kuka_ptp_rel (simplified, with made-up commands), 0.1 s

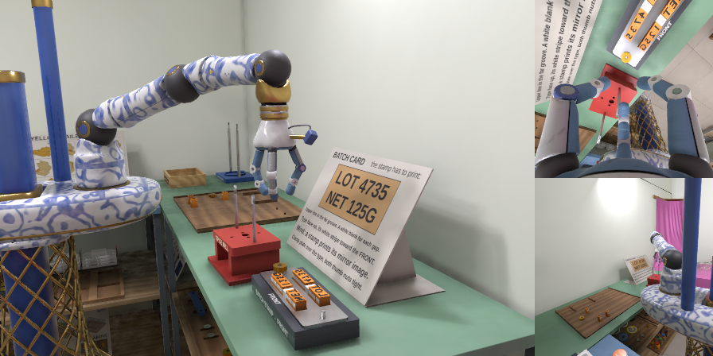R joints 40 67 -55 38 48 89 108, 416 -526 219, 0 -1 -100, -100 -3 1, 44, tips 0 -30 147, 26 15 147, -26 15 147. Torso joints 578. Base. Camera 96 -1410 422, 32 93 -18, 94 -33 -3

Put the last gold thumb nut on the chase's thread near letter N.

PTP_REL {A1 -1.58, A2 -1.50, A3 -0.03, A4 2.96, A5 -0.59, A6 -0.77, A7 -2.29}
GRIP(44.2)
